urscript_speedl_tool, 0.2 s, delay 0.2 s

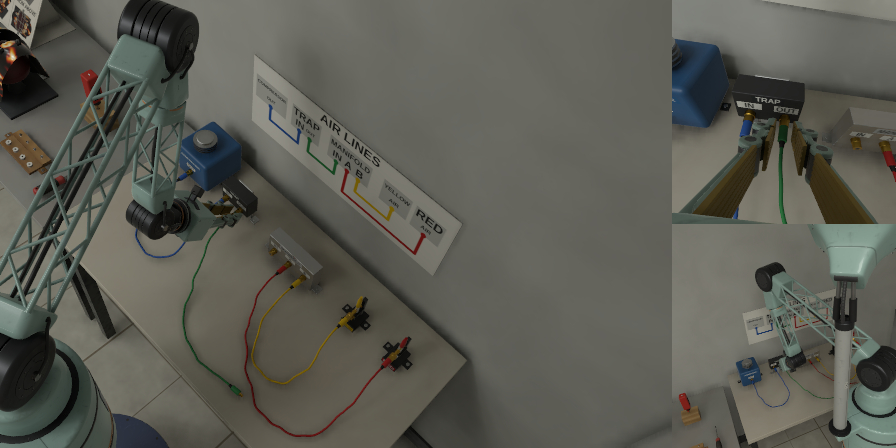R -97 1521 1006, 51 68 53, 72 0 -69, 26. Base. Camera 2455, 12 83 55, 99 -14 0

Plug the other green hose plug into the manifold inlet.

speedl(in_tool([-0.035, 0.105, -0.115, -0.44, 0.00, 0.41]), a=5)
rq_move(212)
set_base([0.000, 0.000, 0.00])
